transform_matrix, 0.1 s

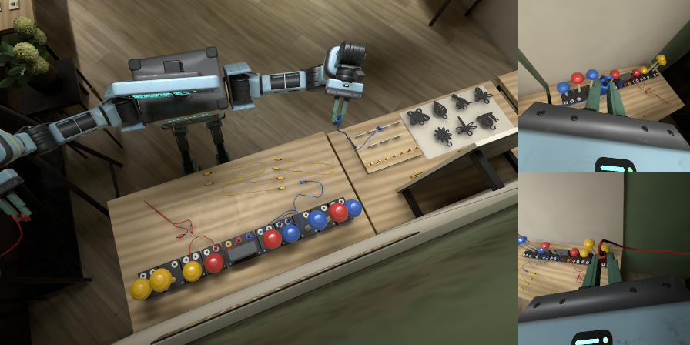R 532 -484 1386, 76 36 -54, 43 -90 0, 13. L 438 497 1392, 78 -34 -53, -40 -92 -1, 13. Base. Camera 848 85 2208, -33 13 -94, 24 97 5
right matrix: 0.484 0.429 0.763 0.532 0.234 -0.903 0.360 -0.484 0.843 0.005 -0.538 1.386; gripper: 0.013
left matrix: 0.485 -0.398 0.779 0.438 -0.215 -0.917 -0.335 0.497 0.848 -0.005 -0.530 1.392; gripper: 0.013
base: 0.000 0.000 0.000

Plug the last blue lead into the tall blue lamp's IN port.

right matrix: 0.484 0.430 0.762 0.532 0.235 -0.903 0.360 -0.484 0.843 0.005 -0.538 1.386; gripper: 0.000
left matrix: 0.484 -0.399 0.779 0.438 -0.215 -0.917 -0.335 0.496 0.848 -0.005 -0.530 1.392; gripper: 0.000
